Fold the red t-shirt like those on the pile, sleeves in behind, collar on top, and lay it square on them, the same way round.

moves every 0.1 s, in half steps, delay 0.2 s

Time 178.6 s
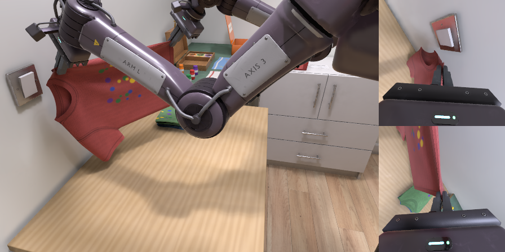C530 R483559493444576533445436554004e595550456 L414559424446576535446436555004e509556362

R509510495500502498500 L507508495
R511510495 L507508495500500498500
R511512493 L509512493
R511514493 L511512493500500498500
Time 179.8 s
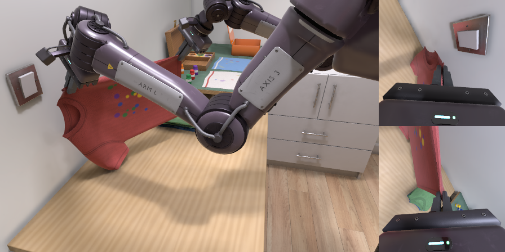C530 R491570485447578534445438556004e603556455 L422570416449578536444438555004e517563359

R532530470500502498500 L532530472498500498500e528516488
R532532472500502498500 L532532472e528514484
R532534472499500496500 L532534470500500498500e529514480
R532534470 L532534470500500498500
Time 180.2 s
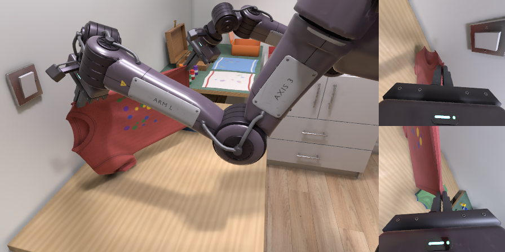C530 R498577478448578535445439556004e610561454 L429577409450579536444439556004e525567357

R532536470500502498500 L532534470500502498500
R534538470500502498500 L533536468
R534538472 L532538470500500498500
R534540470500502498500 L532538470499500496500
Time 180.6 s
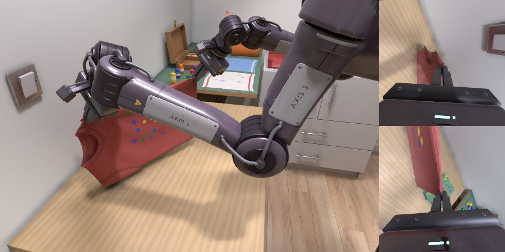C530 R505585471450580535444440557004e618564454 L436585403452580537443440556004e533571352

R532540470501502496500 L534538470
R532540470 L535538468500500498500
R535540468500500498500 L533540468500502498500
R535542468500500498500 L533540468500502498500e529500453
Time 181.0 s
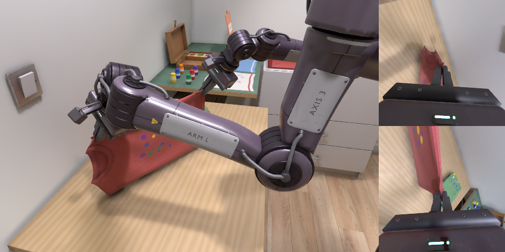C530 R511594465452580535443441557004e625565456 L442594396454581536442442557004e541573346

R534542470500502498500 L535540468e528498445
R532542470501502496500 L535540468500500498500e531498454
R532540470 L532540470500500498500e533496466
R532540470500500498500 L532542470500500498500
